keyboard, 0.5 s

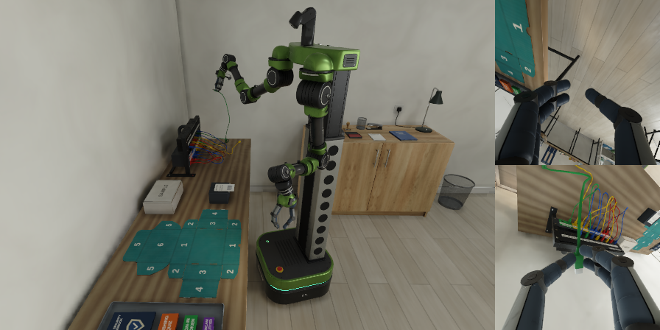R -237 451 2117, -30 88 -36, 48 -19 -86, 6, tips 0 -11 145, 12 11 146, -12 15 147. L 145 806 956, -24 88 -41, 93 33 16, 22, tips 0 20 146, 12 -19 147, -12 -19 147. Base. Camera 1706, 0 46 89, 100 1 0

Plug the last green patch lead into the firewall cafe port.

R> a34 f93 s36 k2 q1 l7 x6 index 0 1 1 L> x1
